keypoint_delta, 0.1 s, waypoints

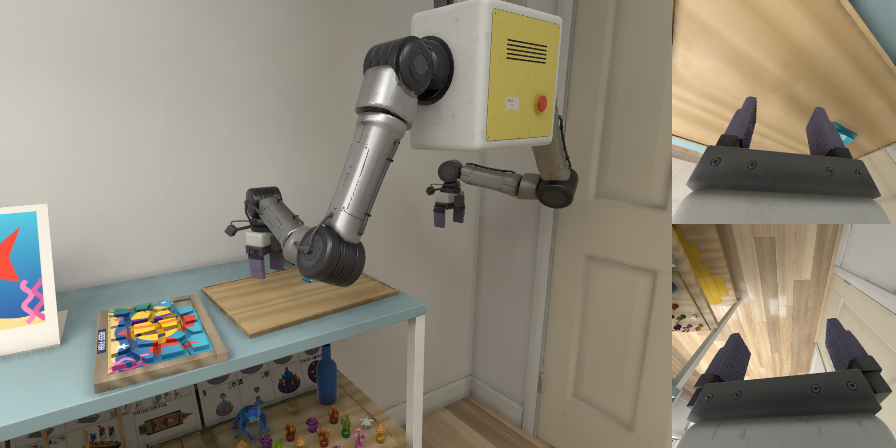R 381 347 1493, 0 100 0, 77 0 64, 94. L -181 364 1073, 0 100 0, 52 0 86, 63. Base. Camera 1287, 0 23 97, 100 2 0

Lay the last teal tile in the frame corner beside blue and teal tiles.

R500499500 L555500535517499487485499512 B500500500
